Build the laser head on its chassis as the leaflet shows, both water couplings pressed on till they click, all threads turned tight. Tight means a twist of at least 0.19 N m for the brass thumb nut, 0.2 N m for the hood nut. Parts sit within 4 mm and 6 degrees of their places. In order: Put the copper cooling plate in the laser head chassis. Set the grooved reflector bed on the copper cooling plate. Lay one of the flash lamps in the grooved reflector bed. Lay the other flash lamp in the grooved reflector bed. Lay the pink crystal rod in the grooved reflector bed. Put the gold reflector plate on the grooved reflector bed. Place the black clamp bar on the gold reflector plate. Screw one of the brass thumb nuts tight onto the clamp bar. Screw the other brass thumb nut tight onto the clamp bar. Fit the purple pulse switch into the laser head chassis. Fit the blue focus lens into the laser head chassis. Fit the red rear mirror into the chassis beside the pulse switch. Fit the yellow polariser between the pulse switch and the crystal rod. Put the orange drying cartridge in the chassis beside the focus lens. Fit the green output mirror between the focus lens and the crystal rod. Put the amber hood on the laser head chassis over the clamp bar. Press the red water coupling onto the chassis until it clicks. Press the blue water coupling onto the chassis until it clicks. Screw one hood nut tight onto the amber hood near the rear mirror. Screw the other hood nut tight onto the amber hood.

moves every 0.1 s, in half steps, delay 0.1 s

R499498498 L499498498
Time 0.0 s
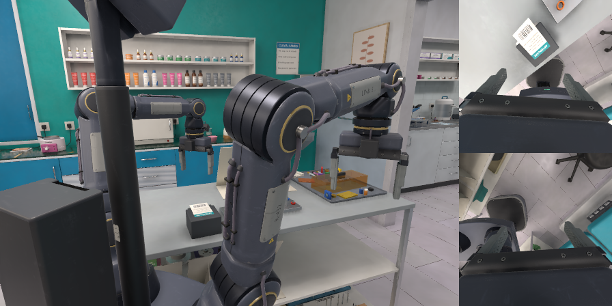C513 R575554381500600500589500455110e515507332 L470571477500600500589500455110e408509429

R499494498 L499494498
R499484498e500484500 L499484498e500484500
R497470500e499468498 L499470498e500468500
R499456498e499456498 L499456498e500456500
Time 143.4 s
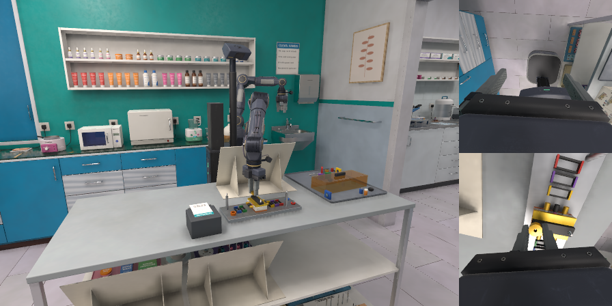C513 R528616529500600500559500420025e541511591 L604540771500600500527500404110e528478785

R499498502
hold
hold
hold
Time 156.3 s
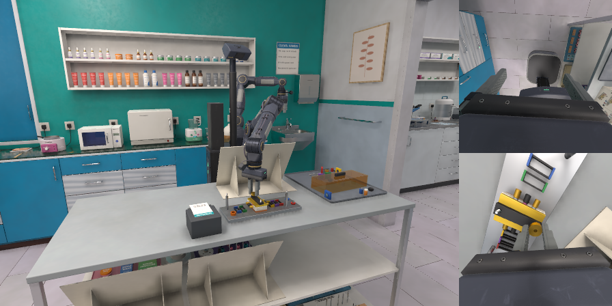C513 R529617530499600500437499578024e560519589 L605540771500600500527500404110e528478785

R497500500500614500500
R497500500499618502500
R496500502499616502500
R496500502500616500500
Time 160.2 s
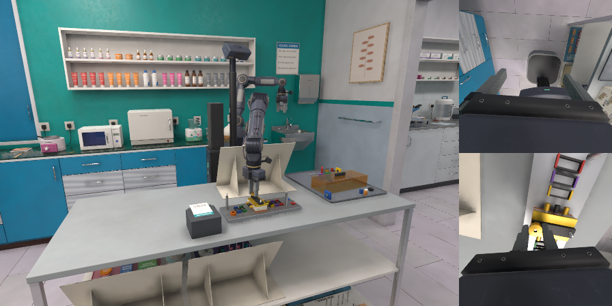C513 R528617529500600500560500420025e540512591 L604540771500600500527500404110e528478785

R500498503500546500500
R499498502500592500500
R499498502498616499500
R499498502498614499500
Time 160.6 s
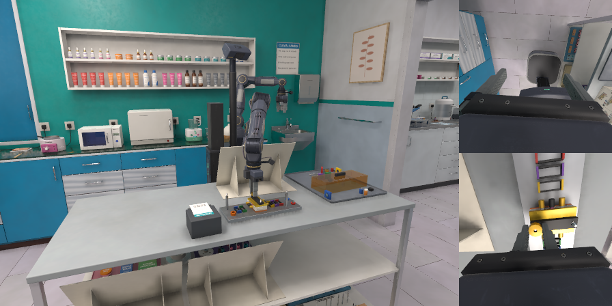C513 R528617529501600500513500401025e543512591 L604540771500600500527500404110e528478785

R500498500500616500500
R500500500500614500500
R500500500500616500500
R500500500500618500500
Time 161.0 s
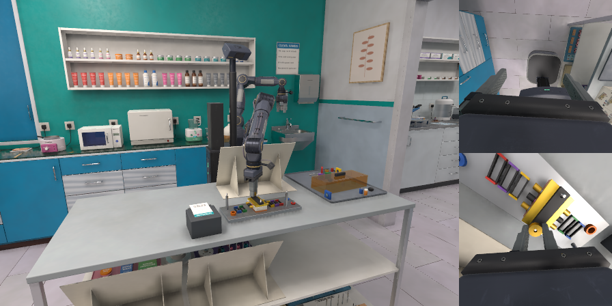C513 R528617530500600500444500417025e547513591 L604540771500600500527500404110e528478785

R500500500500616500500
R498500499500614500500
R498500499500616500500
R498500499500616500500
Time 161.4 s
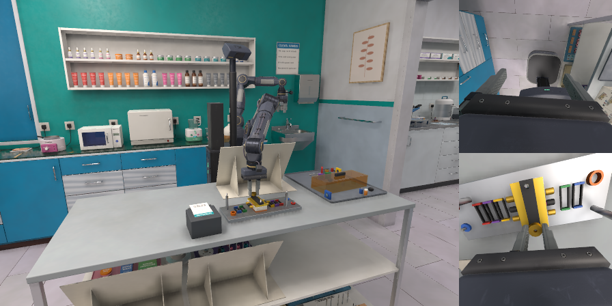C513 R529617530500600500400500496025e554515590 L605540771500600500527500404110e528478785

R498500499499616502500
R497500500499614502500
R497500500499616502500
R497500500499618502500
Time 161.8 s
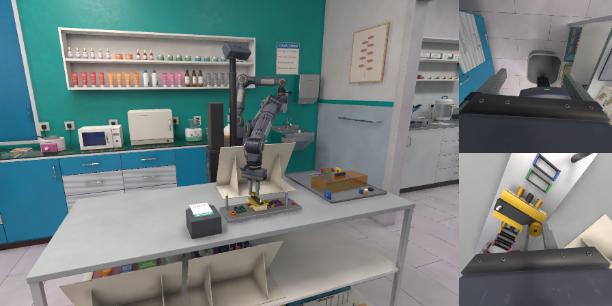C513 R529617530500600500429500571025e558518589 L605540771500600500527500404110e528478785

R497500500500616500500e528522496
R497500500500618500500
R496500502500616500500
R496500502500616500500
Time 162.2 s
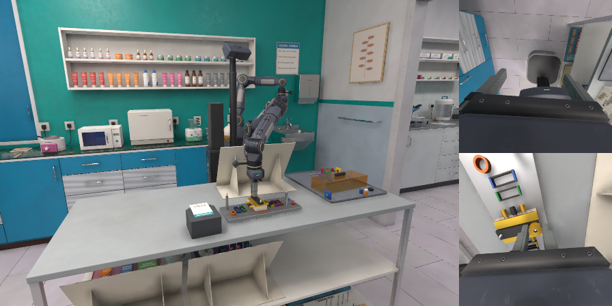C513 R529617529500600500503500600025e563522589 L605540771500600500527500404110e528478785

R496500502500616500500
R496500502500608500510
R496498502502572501509
R496498502502522501500
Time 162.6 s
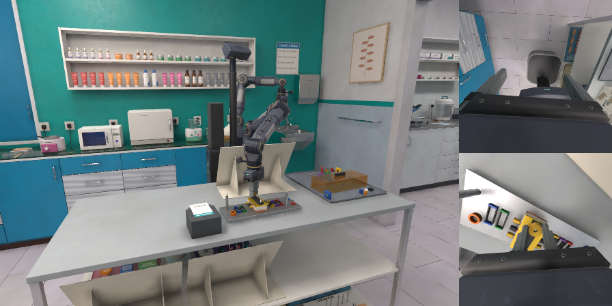C513 R529617529500600501568499574025e566525588 L605540771500600500527500404110e528478785

R496498502500460500500
R496498502500412500500
R499498502500388500500
R499498502500384500500
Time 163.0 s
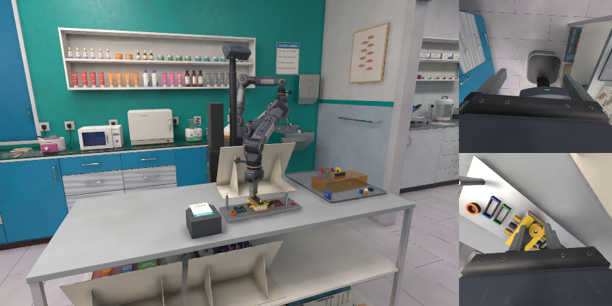C513 R528617529499600501526500597034e564522589 L605540771500600500527500404110e528478785

R499498502500384500500
R499496502500384500500
R499498502500386500500
R499498502500386500500
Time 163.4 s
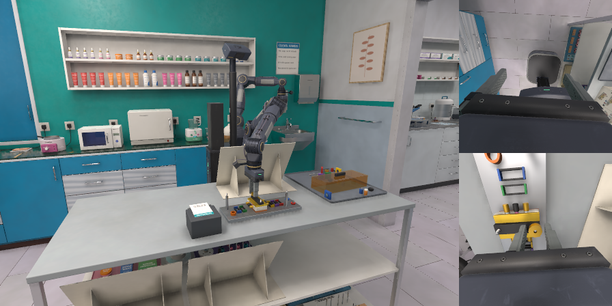C513 R528617529499600500446500584034e560519589 L605540771500600500527500404110e528478785

R499498502500384500500
R499498502500384500500
R499498502500384500500
R499498502500386500500
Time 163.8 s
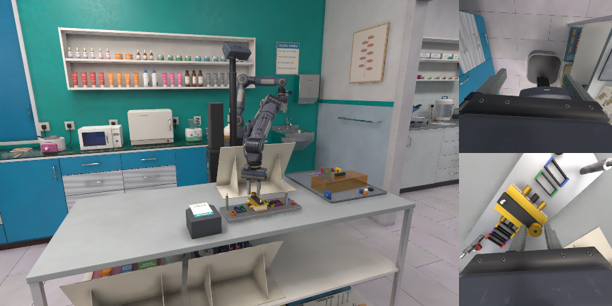C513 R528617529499600499401500517034e555516590 L605540771500600500527500404110e528478785

R499498502500386500500
R499498502500386500500
R499498502500384500500
R499498502500384500500
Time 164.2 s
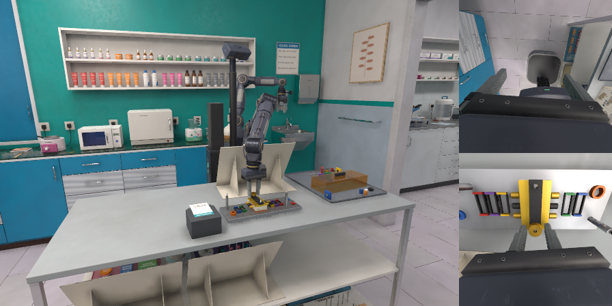C513 R529617529500600499421500439034e550514590 L605540771500600500527500404110e528478785

R499498502500386500500e483496500
R499498502500386500500
R500500503500386500500
R499500502500382500500
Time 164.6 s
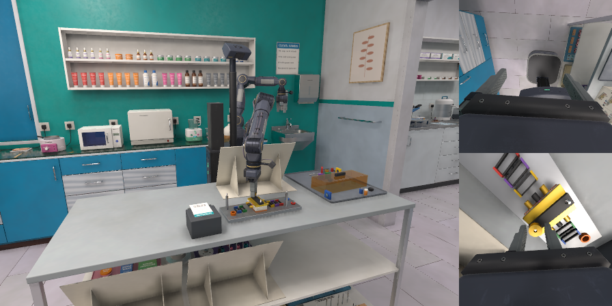C513 R528617529501600500490500401034e545513591 L605540771500600500527500404110e528478785

R499498502500382500500
R499498502500394500483
R499498502498430499500
hold
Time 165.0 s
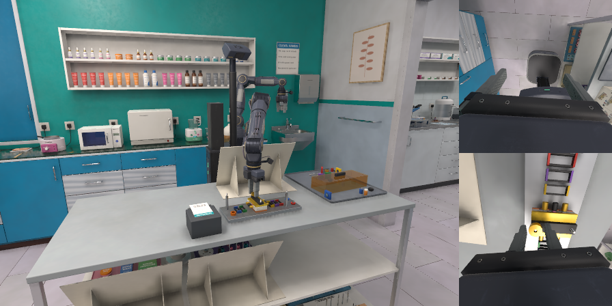C513 R528617529501600500558500418026e541512591 L604540771500600500527500404110e528478785

R499498502500496500500
hold
hold
R499498502500500500490
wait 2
R499498502500546500500
R499498502500592500500
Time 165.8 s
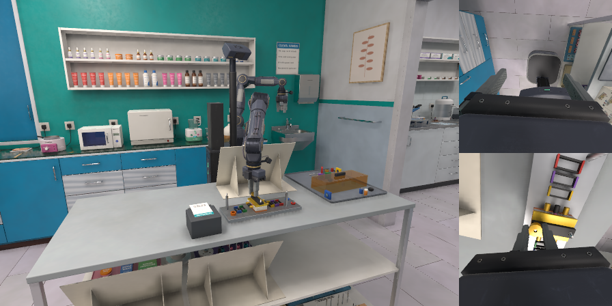C513 R528617529501600500557500418024e541512591 L604540771500600500527500404110e528478785

R499498502500612500500
R499498502500616500500
R499498502500614500500
R499498502500614500500
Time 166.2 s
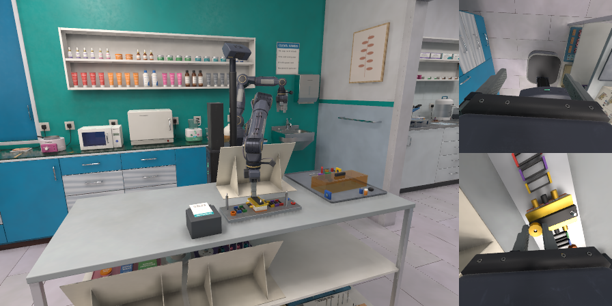C513 R528617530501600500481500402024e546513591 L605540771500600500527500404110e528478785

R499498502500616500500
R499498502500614500500
R497498500500616500500
R497498500500614500500
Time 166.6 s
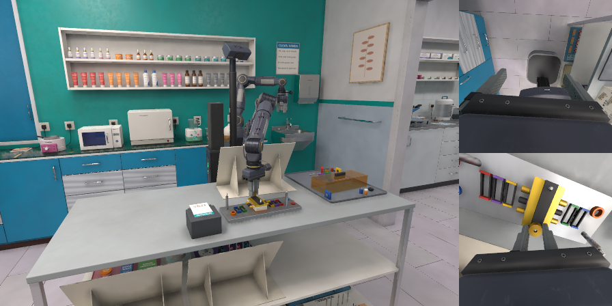C513 R529617530500600499415500448024e552514590 L605540771500600500527500404110e528478785

R497498500500614500500
R497498500500614500500
R497498500500614500500
R497498500500618500500
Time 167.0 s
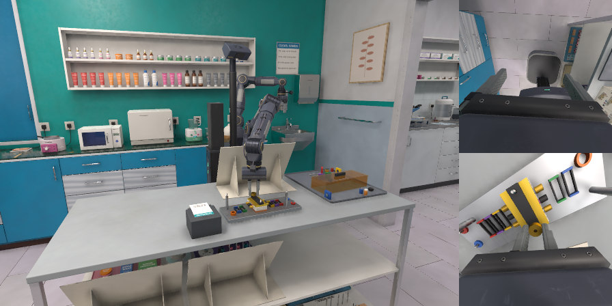C513 R529617530500600500401500515024e555516590 L605540771500600500527500404110e528478785

R497498500500616500500
R497498500499616502500
R497498500499614502500
R497498500500616500500
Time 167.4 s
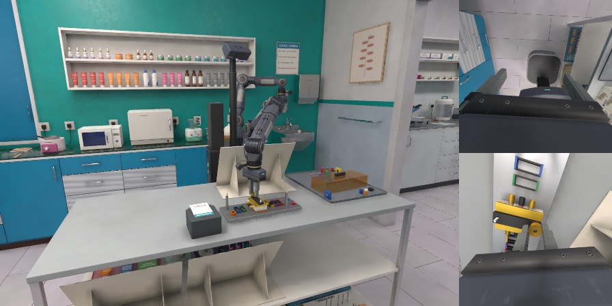C513 R529617530499600500454500589024e561520589 L605540771500600500527500404110e528478785

R497498500500616500500
R496498502500616500500
R496500502500618500500
R496498502500608500510
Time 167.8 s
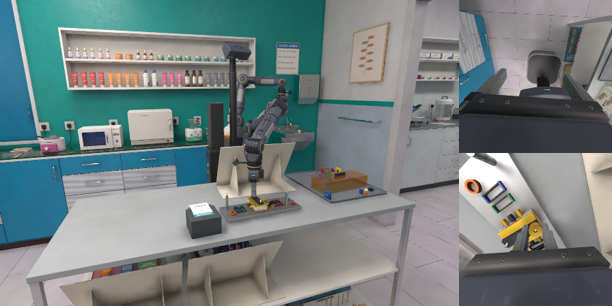C513 R529617529500600501534499594024e565523589 L605540771500600500527500404110e528478785

R496498502500570500509
R498498503502522501500
R500498503502460501500e502502501
R502498501500412500500
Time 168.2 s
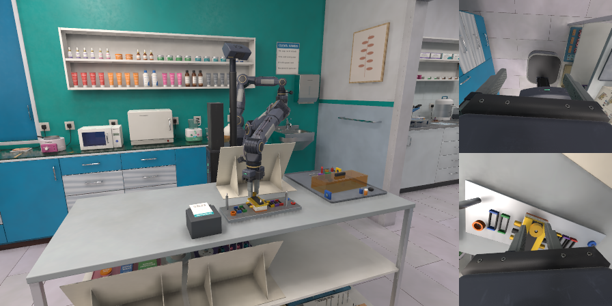C513 R528617530500600501569499573034e566524588 L605540771500600500527500404110e528478785

R499498502500390500500
R497498500500388500500
R497500500500386500500
R499498502500388500500
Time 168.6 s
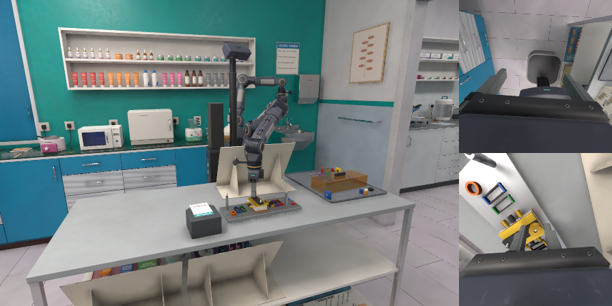C513 R528617530499600501506499600033e564522589 L605540771500600500527500404110e528478785

R499498502500388500500
R499498502500388500500
R497498500500386500500
R499498502500386500500
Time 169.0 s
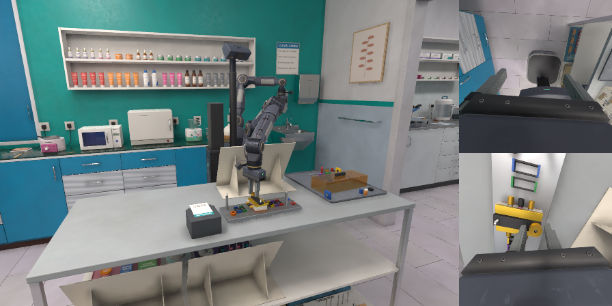C513 R528617529499600500425499566033e558518590 L605540771500600500527500404110e528478785

R499498502500386500500
R500498503501386498500
R499498502500386500500
R499498502500386500500
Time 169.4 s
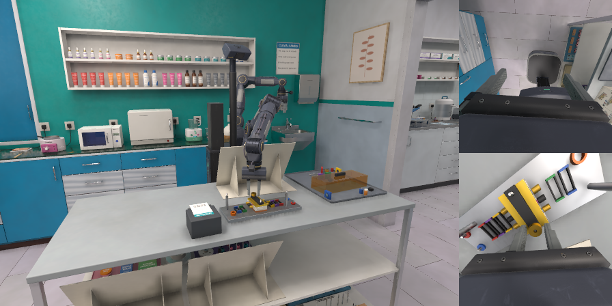C513 R529617529500600500400500492033e553515590 L605540771500600500527500404110e528478785

R499498502500388500500
R499498502500388500500
R499498502500388500500
R499498502500386500500
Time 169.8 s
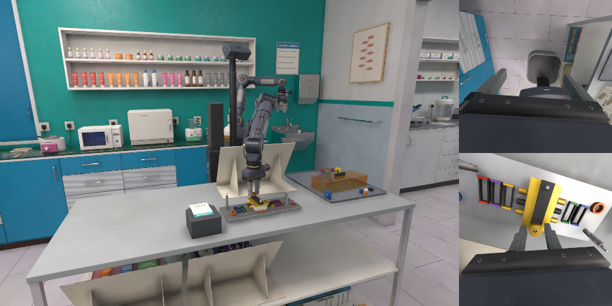C513 R528617529500600499429500429033e549514590 L605540771500600500527500404110e528478785

R499498502500386500500
R499498502500388500500
R499498502500386500500
R499498502500396500484
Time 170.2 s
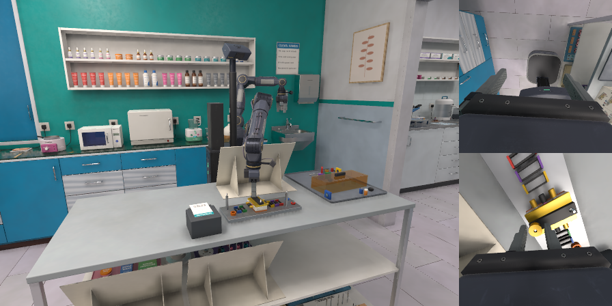C513 R528617529500600500513500401033e543512591 L604540771500600500527500404110e528478785

R499498502500430500500
R499498502500472500500
hold
hold
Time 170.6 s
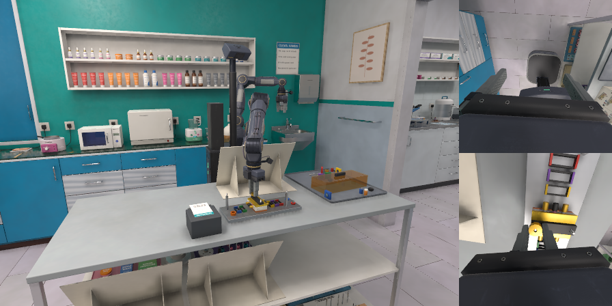C513 R528617529500600500552500415024e541512591 L604540771500600500527500404110e528478785

hold
hold
R499500502498542499490
R499500502498584499500
R499500502500606500500
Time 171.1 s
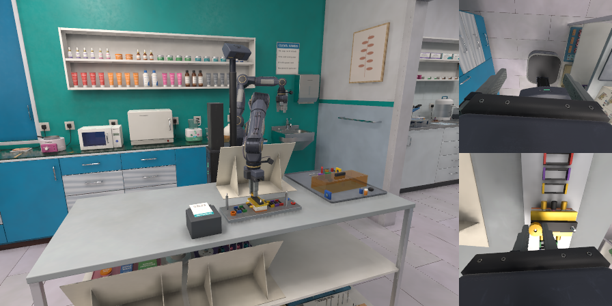C513 R528617529501600500526499403024e542512591 L604540771500600500527500404110e528478785

R499500502500606500500
R500500500500606500500
R500500500500604500500
R500500500500604500500
